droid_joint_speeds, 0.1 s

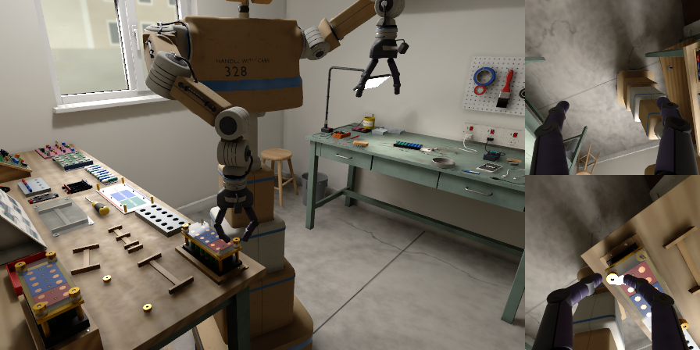R joints 78 11 -116 59 -59 3 -110, 440 -196 898, 0 0 -100, -29 -96 0, 30, tips 0 -23 146, 0 23 147. L joints 135 39 -116 108 -84 33 -117, 362 305 1242, 0 0 -100, 0 -100 0, 126, tips 0 75 146, 0 -74 147. Torso joints 666. Base. Camera 1157 -441 1371, -85 38 -36, 41 91 0

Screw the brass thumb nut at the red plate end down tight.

[0.21, -0.09, -0.55, 0.14, 0.38, 0.31, -1.68, 0.76, 0.000, 0.000, 0.000, 0.000, 0.000, 0.000, 0.00, 0.00, 0.00, 0.00, 0.00, 0.00, 0.00, 0.00, 0.000, 0.000, 0.000, 0.000, 0.000, 0.000, 0.000, 0.000, 0.000, 0.00]
